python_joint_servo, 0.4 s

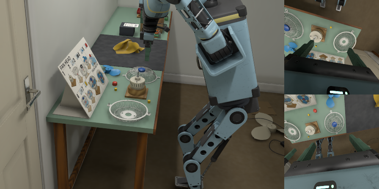R joints 141 50 -98 112 -66 97 -118, 415 -232 380, 0 0 -100, 0 -100 0, 110. L joints 163 12 -132 120 -46 51 -109, 359 66 288, 0 0 -100, 0 100 0, 110. Torso joints 461. Base. Camera 275 1768 991, 5 -87 -48, -99 -9 6
right.servo_j([2.456, 0.869, -1.711, 1.954, -1.145, 1.697, -2.053])
right.gripper.move(0.110)
left.servo_j([2.848, 0.210, -2.298, 2.093, -0.795, 0.893, -1.900])
left.gripper.move(0.110)
torso.move(0.461)
base.move(0.000, 0.000, 0.000)

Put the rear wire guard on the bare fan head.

right.servo_j([2.456, 0.867, -1.710, 1.953, -1.145, 1.696, -2.052])
left.servo_j([2.848, 0.211, -2.299, 2.093, -0.796, 0.894, -1.901])
base.move(0.011, -0.052, 0.074)
